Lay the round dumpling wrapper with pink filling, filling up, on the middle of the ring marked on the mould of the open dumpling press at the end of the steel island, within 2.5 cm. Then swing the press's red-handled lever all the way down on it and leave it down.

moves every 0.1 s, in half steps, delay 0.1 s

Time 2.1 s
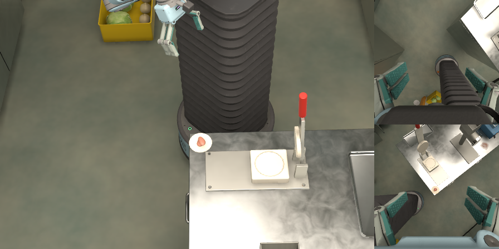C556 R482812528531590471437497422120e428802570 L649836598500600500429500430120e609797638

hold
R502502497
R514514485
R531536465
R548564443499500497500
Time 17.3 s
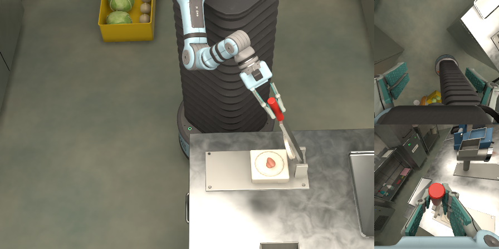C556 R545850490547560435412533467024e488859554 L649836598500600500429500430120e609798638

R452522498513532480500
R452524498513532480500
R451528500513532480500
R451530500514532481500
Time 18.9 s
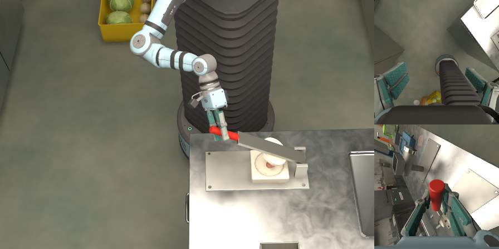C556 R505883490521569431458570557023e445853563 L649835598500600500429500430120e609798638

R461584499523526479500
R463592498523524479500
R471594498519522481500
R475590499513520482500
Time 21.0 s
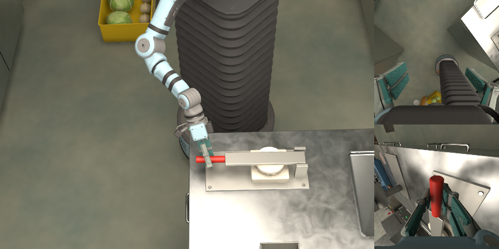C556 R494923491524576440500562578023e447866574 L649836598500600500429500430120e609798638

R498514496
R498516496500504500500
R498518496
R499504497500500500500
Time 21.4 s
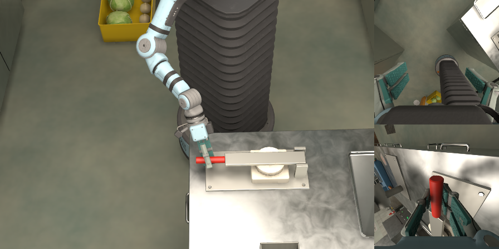C556 R494924491523576439501563578023e448867574 L649836598500600500429500430120e609798638

R498500496502500501500
hold
R498504499500502500500
hold
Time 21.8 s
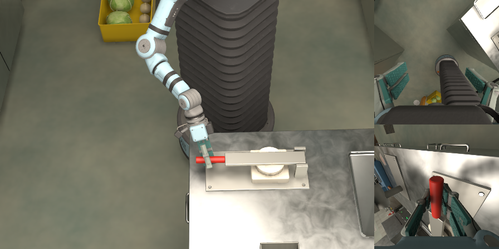C556 R494924491523576440501562578023e447867574 L649836598500600500429500430120e609798638

hold
R498502499500500500500
hold
hold
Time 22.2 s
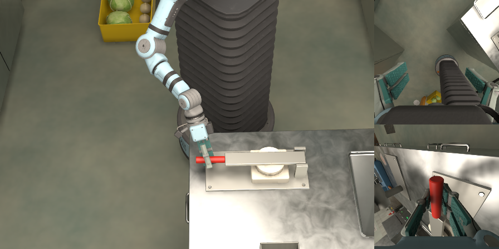C556 R494924491524576439501562578023e447867574 L649836598500600500429500430120e609798638

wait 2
R498502499500500500540
R498502499500500500540
R498502499500500500540
R501500498500500500535
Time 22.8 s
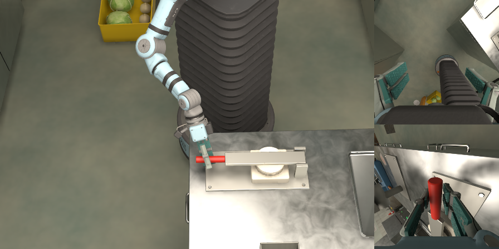C556 R494924491524576439500562578036e447867574 L649836598500600500429500430120e609798638

hold
hold
R500494504500502500500
R498486511502504501500
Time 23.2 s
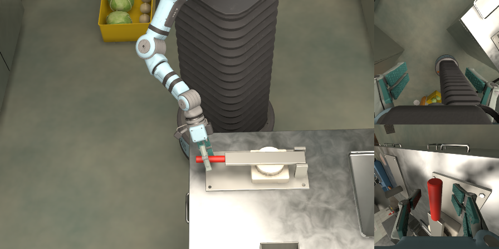C556 R494924490524576439501562578070e448867574 L649836598500600500429500430120e609798638

R499468513
R503442514
R512426507
R522426495
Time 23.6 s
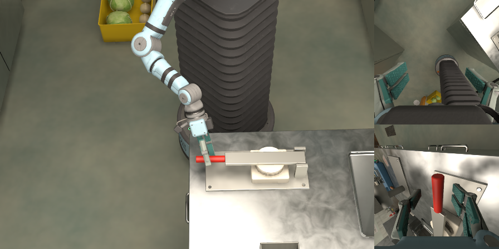C556 R494917493522576439502562578070e443862573 L649836598500600500429500430120e609798638

R525438487
R520456487
R513476491
hold
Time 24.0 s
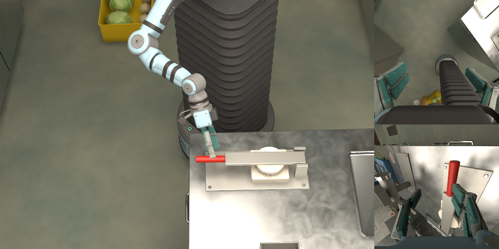C556 R498904491522577440502562579070e443857568 L649836598500600500429500430120e609798638

hold
R500498500
hold
hold
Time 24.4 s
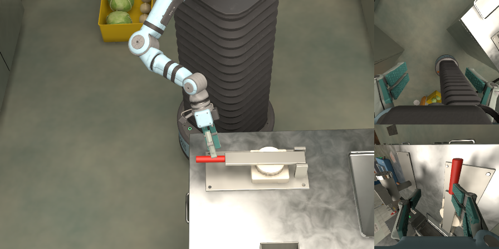C556 R499903491522577440502562579070e443857568 L649836598500600500429500430120e609798638

R500500500
hold
hold
hold
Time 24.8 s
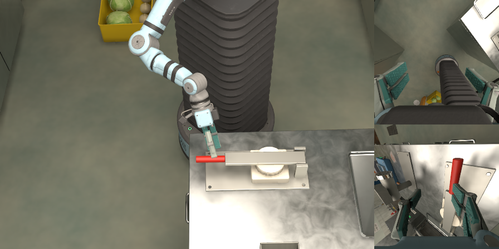C556 R499903491522576440502562579070e443857568 L649836598500600500429500430120e609798638

hold
hold
hold
hold
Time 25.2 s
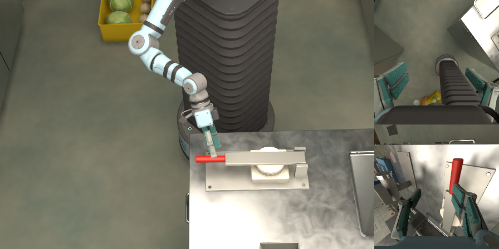C556 R499903491522576440502562579070e443857568 L649836598500600500429500430120e609798638

done
